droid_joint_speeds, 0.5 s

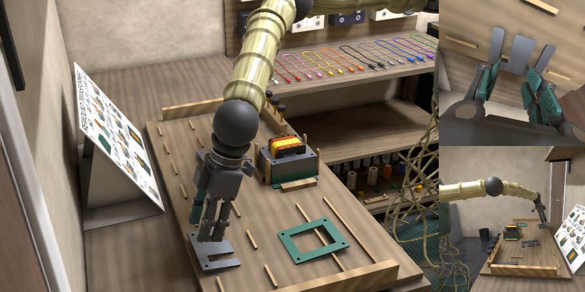R joints 97 6 66 55 93 67 -118, 1015 43 91, 30 -7 -95, 20 98 -1, 47. Torso joints 621. Camera 1353 739 728, -41 -76 -51, -86 50 -5

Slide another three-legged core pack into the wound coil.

[-0.03, -0.05, 0.00, -0.10, 0.00, -0.01, -0.04, 0.58, 0.000]
